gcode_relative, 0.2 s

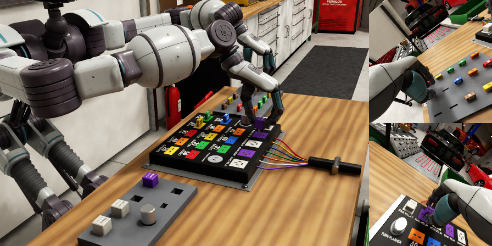R 888 65 87, 2 0 -100, 99 11 2, 23, tips 21 37 153, 34 80 155, 9 80 154. L 714 448 81, 5 0 -100, -99 -10 -5, 15, tips 21 -41 153, 34 -76 154, 9 -76 154. Base. Camera 1289 -915 525, -51 76 -39, 84 54 -4

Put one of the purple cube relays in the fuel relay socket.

T1 G91 G1 X0.1 Y0.3 Z-0.4 A0.0 B0.0 C0.0 S8.2
T2 G91 G1 X-2.1 Y13.8 Z-7.8 A0.0 B0.0 C0.0 S14.7
